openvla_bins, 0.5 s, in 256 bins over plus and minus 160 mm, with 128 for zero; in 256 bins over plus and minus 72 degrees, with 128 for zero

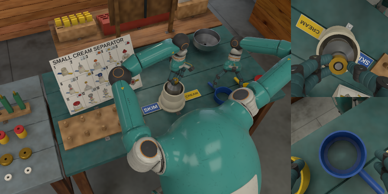R 436 -56 1434, -10 91 39, -99 -14 8, 119, tips 0 -69 146, 12 67 147, -12 67 147. L 145 -84 1315, -2 63 78, -61 61 -51, 22, tips 0 20 145, 12 -20 147, -12 -19 146. Base. Camera 1174, 2 -60 -80

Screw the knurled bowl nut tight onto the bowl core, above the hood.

128 128 128 128 128 128 240 128 128 128 128 128 128 128 128 128 128 128 128 128 116 112 59 128 148 135 128 111 133 128 113 132 128 128 128
